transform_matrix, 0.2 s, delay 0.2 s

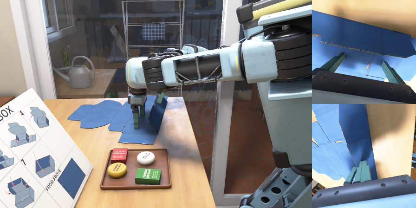R 512 -178 58, 21 28 -94, -94 -22 -28, 0. L 549 -39 15, 1 0 -100, -24 97 0, 110. Base. Camera 87 892 496, 36 -86 -37, -93 -38 -1
right matrix: 0.280 -0.936 0.213 0.512 -0.936 -0.217 0.278 -0.178 -0.215 -0.277 -0.937 0.058; gripper: 0.000
left matrix: -0.972 -0.236 0.012 0.549 -0.236 0.972 0.002 -0.039 -0.012 -0.001 -1.000 0.015; gripper: 0.110
base: 0.000 0.000 0.000

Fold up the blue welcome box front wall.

right matrix: 0.299 -0.924 0.239 0.526 -0.918 -0.211 0.335 -0.175 -0.259 -0.319 -0.912 0.029
left matrix: -0.976 -0.220 0.006 0.547 -0.220 0.976 0.001 -0.038 -0.006 0.000 -1.000 -0.001
